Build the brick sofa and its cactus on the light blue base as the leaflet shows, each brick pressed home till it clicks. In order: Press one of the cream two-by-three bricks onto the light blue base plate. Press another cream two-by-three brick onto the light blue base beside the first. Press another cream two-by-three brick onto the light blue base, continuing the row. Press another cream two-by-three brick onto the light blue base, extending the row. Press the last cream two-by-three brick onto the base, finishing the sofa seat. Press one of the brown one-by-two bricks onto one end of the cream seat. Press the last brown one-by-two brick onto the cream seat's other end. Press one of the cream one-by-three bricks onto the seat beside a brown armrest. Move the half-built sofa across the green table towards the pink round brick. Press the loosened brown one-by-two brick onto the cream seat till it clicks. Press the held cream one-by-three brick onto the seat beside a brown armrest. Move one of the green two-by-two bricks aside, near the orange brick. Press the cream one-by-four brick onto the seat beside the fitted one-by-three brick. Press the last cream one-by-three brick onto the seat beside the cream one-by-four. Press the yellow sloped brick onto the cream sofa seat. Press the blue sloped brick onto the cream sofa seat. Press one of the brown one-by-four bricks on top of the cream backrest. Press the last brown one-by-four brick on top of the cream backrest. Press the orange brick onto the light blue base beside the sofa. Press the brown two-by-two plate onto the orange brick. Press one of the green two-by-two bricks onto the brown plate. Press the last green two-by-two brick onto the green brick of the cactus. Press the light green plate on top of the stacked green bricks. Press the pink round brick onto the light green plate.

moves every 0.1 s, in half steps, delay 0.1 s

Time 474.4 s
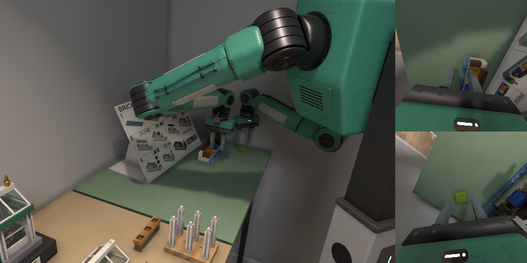C523 R564644568500600500409500459049e636606510 L531637532500600501408500540034e472568462

R503538500
R503538500
R503530500
R503520498
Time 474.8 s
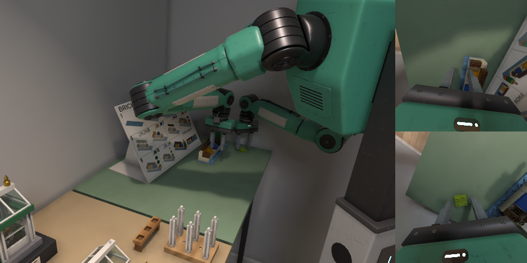C523 R564651568500600500409500459049e637606510 L531637532500600500408500540034e472568462

hold
hold
hold
R503498500501500502471
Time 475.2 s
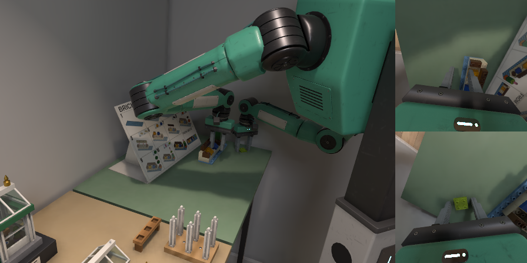C523 R564654568499600500409500459049e637606509 L531637532500600500409500540034e472568462

hold
hold
hold
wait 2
R502478499
